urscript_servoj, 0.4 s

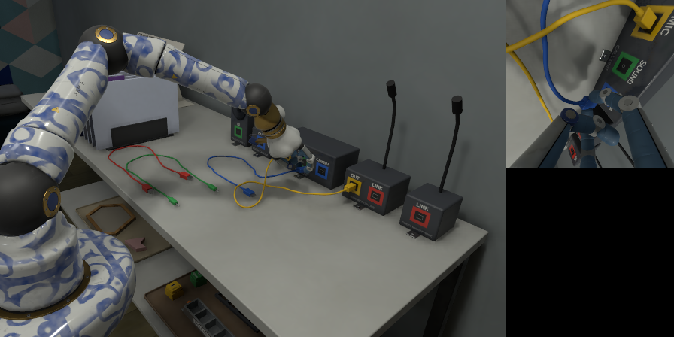R joints -45 56 -67 96 82 36 -43, 701 -11 71, 60 -11 -79, 78 -16 61, 22, tips 0 28 102, 14 -1 144, -15 4 145. Torso joints 437. Base. Camera -18 -616 513, 60 67 -44, 76 -65 4
servoj([-0.7800, 0.9753, -1.1664, 1.6708, 1.4343, 0.6310, -0.7456])
rq_move(215)
set_thumb([0.000, 0.028, 0.102])
set_index([0.014, -0.001, 0.144])
set_middle([-0.015, 0.004, 0.145])
set_torso([0.437])
set_base([0.000, 0.000, 0.0000])

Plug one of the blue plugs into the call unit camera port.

servoj([-0.5623, 0.9301, -1.0084, 1.6345, 1.6430, 0.7229, -1.3011])
rq_move(241)
set_index([-0.004, -0.001, 0.135])
set_middle([0.005, -0.002, 0.134])
set_base([0.000, 0.000, 0.0003])
